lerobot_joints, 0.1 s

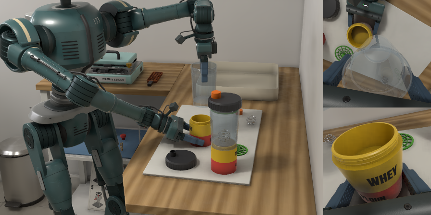R joints 72 -9 -123 76 -13 -45 -65, 477 219 30, 67 64 -38, 69 -72 0, 77. L joints 106 57 -96 105 -80 95 93, 444 272 248, -1 1 -100, -71 70 1, 92. Torso joints 466. Base. Camera 1564 -962 799, -68 63 -38, 68 73 -3
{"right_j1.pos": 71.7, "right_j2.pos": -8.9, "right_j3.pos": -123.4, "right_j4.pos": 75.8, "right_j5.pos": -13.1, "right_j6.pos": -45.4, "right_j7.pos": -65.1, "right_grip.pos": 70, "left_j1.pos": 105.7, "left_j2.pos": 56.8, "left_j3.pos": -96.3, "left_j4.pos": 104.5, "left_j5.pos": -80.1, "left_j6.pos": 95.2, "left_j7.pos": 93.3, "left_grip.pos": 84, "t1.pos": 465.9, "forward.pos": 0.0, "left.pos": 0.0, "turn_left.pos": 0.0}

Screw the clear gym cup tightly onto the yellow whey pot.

{"right_j1.pos": 71.7, "right_j2.pos": -8.9, "right_j3.pos": -123.4, "right_j4.pos": 75.9, "right_j5.pos": -13.1, "right_j6.pos": -45.4, "right_j7.pos": -65.2, "right_grip.pos": 66, "left_j1.pos": 105.9, "left_j2.pos": 47.6, "left_j3.pos": -95.7, "left_j4.pos": 97.9, "left_j5.pos": -78.7, "left_j6.pos": 94.8, "left_j7.pos": 117.7, "left_grip.pos": 75, "t1.pos": 465.9, "forward.pos": 0.1, "left.pos": -0.1, "turn_left.pos": 0.0}
